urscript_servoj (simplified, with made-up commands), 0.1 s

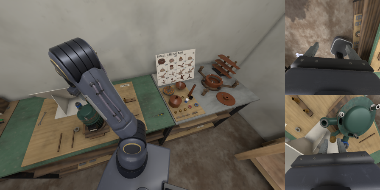R joints -14 28 -46 92 2 59 158, 451 -394 245, 0 0 -100, 10 99 0, 30. L joints -34 32 -77 86 16 73 -26, 436 400 324, -1 -1 -100, 26 -96 1, 92. Torso joints 565. Base. Head -76 52. Camera -9 -73 793, 14 -60 -78, -97 -24 0
right: servoj([-0.2434, 0.4849, -0.8039, 1.5980, 0.0351, 1.0285, 2.7567])
right: rq_move(185)
left: servoj([-0.5858, 0.5558, -1.3460, 1.5058, 0.2833, 1.2803, -0.4471])
left: rq_move(41)
set_torso([0.565])
set_base([0.000, 0.000, 0.0000])
set_head([-1.3334, 0.9008])

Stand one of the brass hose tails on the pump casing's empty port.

right: servoj([-0.2168, 0.4467, -0.7625, 1.5941, -0.0119, 1.0515, 2.5608])
set_base([0.000, 0.000, 0.0003])
